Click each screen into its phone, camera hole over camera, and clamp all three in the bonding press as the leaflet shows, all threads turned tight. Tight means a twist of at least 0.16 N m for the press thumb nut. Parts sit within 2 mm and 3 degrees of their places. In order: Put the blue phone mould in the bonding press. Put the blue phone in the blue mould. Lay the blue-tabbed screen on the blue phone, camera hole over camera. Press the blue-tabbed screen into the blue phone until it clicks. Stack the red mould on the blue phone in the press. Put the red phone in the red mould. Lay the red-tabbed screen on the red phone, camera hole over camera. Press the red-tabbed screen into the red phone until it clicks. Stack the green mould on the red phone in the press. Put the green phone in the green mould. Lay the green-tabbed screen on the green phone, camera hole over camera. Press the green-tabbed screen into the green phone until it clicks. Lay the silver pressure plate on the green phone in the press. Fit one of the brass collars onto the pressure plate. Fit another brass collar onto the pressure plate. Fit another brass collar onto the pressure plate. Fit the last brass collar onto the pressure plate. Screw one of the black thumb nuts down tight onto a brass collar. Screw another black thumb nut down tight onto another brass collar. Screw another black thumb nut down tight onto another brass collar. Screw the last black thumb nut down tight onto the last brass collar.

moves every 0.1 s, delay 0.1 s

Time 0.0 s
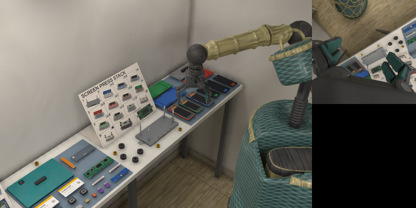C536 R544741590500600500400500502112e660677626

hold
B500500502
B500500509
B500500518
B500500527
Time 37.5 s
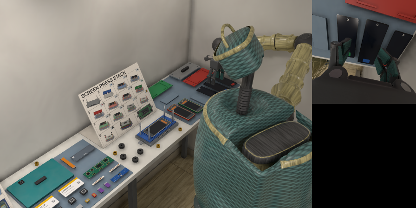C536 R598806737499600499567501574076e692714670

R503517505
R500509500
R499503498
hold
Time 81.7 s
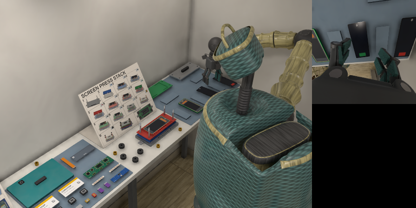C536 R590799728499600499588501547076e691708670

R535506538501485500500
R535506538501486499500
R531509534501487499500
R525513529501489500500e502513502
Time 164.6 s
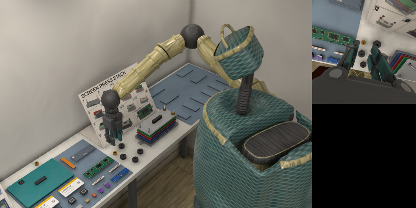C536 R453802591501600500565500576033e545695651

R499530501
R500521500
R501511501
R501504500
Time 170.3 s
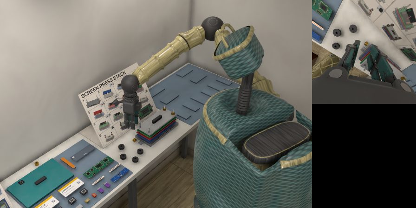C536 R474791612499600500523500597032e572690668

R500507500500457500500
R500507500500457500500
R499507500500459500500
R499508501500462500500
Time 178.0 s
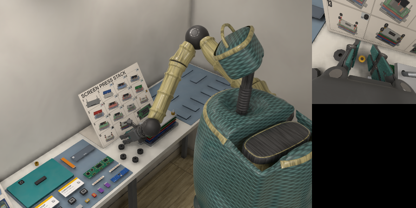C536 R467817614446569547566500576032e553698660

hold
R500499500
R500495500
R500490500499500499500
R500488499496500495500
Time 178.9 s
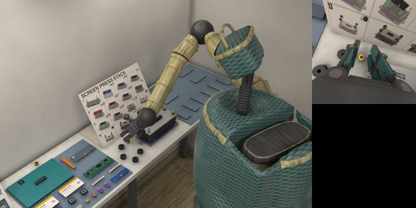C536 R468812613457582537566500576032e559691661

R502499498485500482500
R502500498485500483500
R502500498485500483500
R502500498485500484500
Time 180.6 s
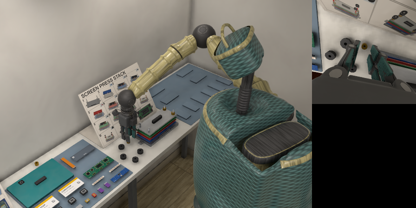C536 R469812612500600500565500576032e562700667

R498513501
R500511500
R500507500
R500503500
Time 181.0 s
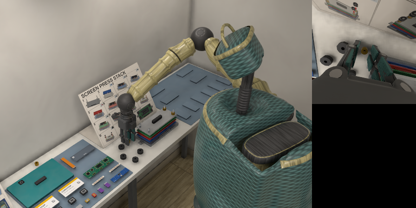C536 R469818612500600500565500576032e560704667

R500501500
R500500500500500500476
hold
hold
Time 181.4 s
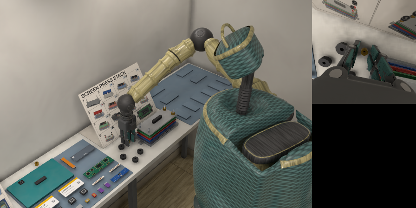C536 R469819612500600500565500576031e560704667

hold
hold
hold
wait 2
R500493500
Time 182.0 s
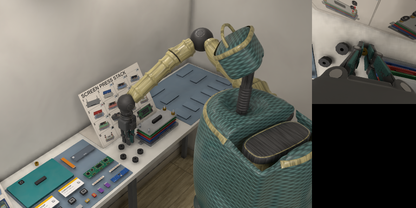C536 R469819612500600500565500576013e560704667

R500484500
R500471500
R501461499
R500454499
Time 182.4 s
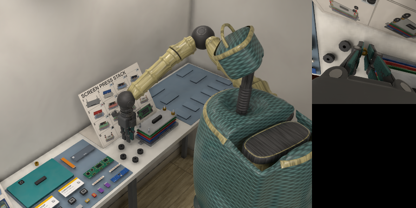C536 R469810613500600500565500576013e563697666

R501455500
R506464504500500500500
R513476508
R523487515e527495512
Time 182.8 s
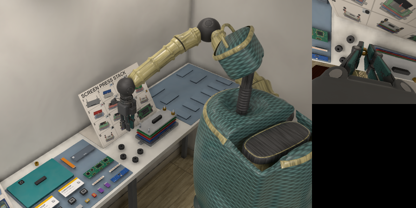C536 R471793614500600500565500576013e571689667

R531495520
R529501518
R521503513
R510505506
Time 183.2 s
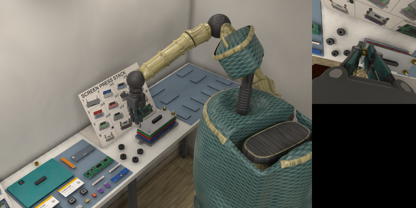C536 R482791621499600500565501576013e583688672

R503506502
hold
R500501500
hold
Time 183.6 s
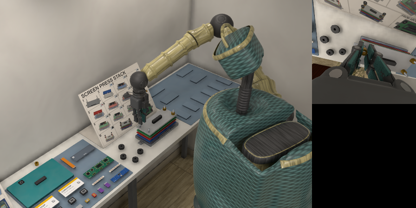C536 R484793622500600500565500576013e583689673

hold
hold
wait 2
R500502500
R499503500
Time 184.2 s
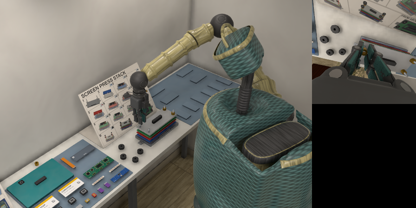C536 R484793622500600500565500576013e583689673

R499504500
R500504500
R500504499
R500506499
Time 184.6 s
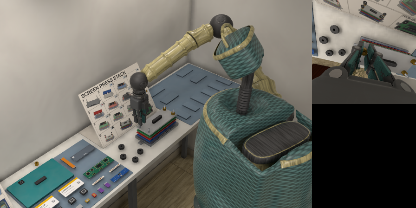C536 R484794622500600500565500576013e583689673

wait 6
R500505500
hold
R501504499
R501503499
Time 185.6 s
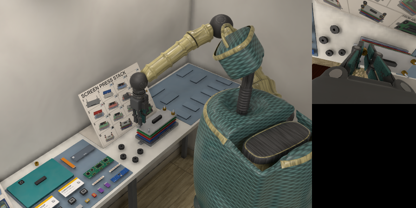C536 R484794622500600500565500576013e583689673

R500503499
R499503499
hold
hold
R498503500
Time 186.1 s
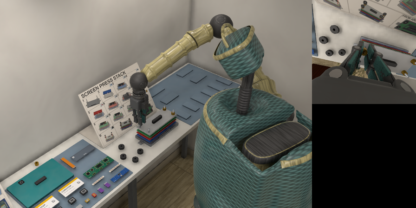C536 R484794622500600500565500576013e583689672

R499503501
hold
R501503502
hold
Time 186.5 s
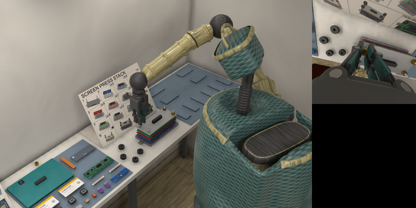C536 R483794622500600500565500576013e583689673

R502503501
hold
R502503499
R502503498
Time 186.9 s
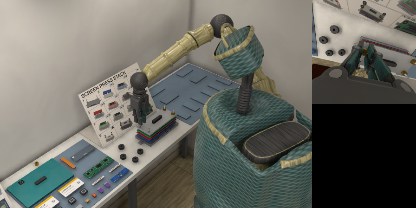C536 R484794622500600500565500576013e583689673

R501504498
hold
hold
R500501500
R500502500
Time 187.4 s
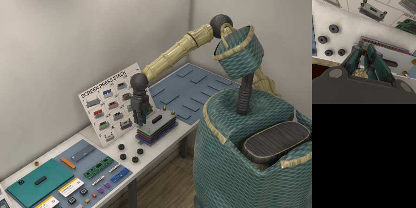C536 R484795622500600500565500576013e583690673

R499503500
R500503500
R500503499500500501500
R500503499499500501500
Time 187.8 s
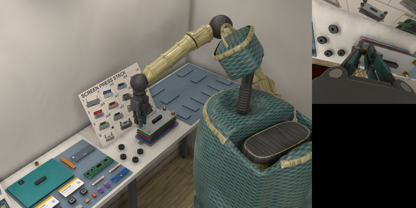C536 R484796622500600500565500576013e583690673

R500503500
R500503500
R500503499
R500503499
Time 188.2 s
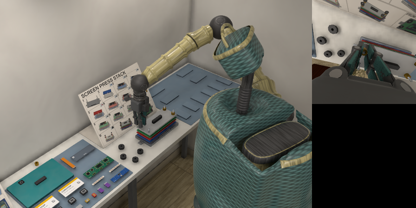C536 R484798622499600499565501576013e583691673

R500503500
R500503500
R500503500500500501500
R500503500
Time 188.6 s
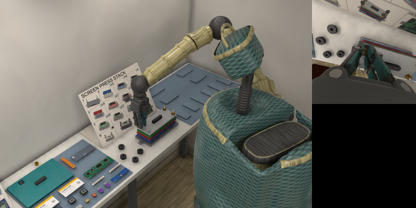C536 R484799622499600499565501576013e582692674

R500503500
R500503500
R499503499499500500500
R500503499
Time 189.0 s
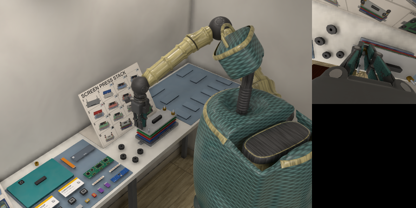C536 R484800622498600499565502576013e582693674

R500503500
R500503500
R500504500
hold
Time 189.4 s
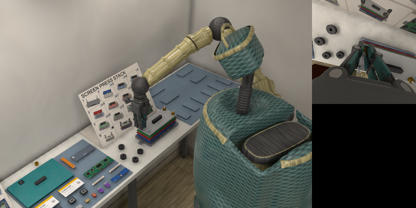C536 R484801622498600498565503576013e582694674

R500504500
R500504500500501501500
hold
R500503500
hold
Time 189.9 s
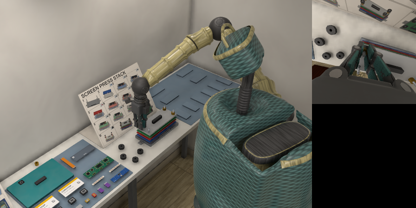C536 R484801622497600498566503575013e583693674

R499500500
hold
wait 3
R500501500
R500501500500500500516
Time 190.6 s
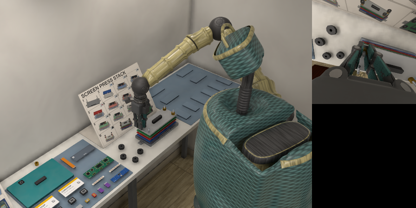C536 R484801622497600498566503575013e583693674

hold
hold
hold
hold
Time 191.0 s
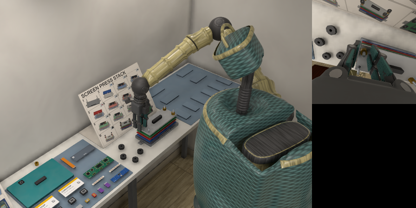C536 R484801622497600498566503575029e583693674

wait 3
R500496500500500500503
R500491500
R500483499
R500477499
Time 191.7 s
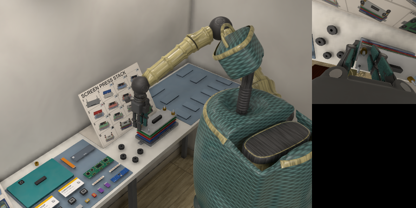C536 R484799622498600498566503575032e584691674

R499477500
R500482500
R500488500
R500494500
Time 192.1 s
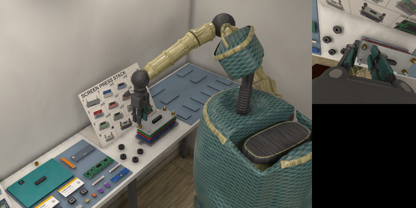C536 R484790622497600498566503575032e586687673

R499498500
hold
R500500499
hold
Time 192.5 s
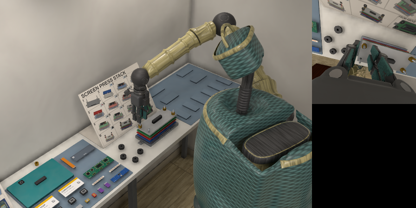C536 R484789622498600498566503575032e586687673

hold
hold
B500500504
B500500514
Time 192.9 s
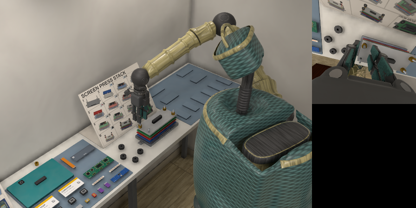C536 R484789622497600498566503575032e586687673

B500500529
R498500499 B500500544
B500500556
B500500565
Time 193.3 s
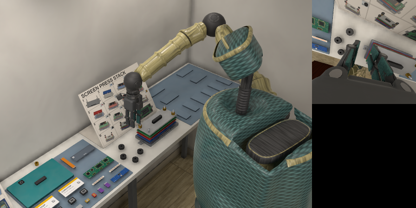C536 R474789611498600498558503581032e574687672

R500500499 B500500569
B500500570
R500500499 B500500568
B500500562
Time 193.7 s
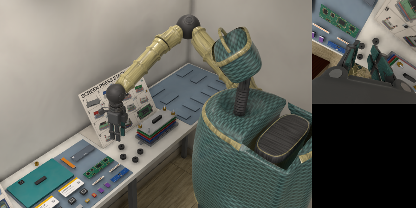C536 R457789585498600498540503592032e542687666

B500500552
B500500538
B500500523
R501499502
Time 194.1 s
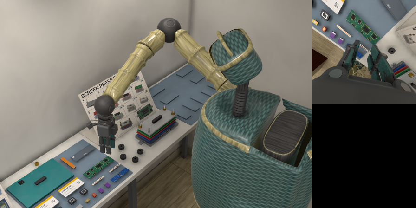C536 R449789566499600498527503596032e519687656

hold
hold
hold
hold
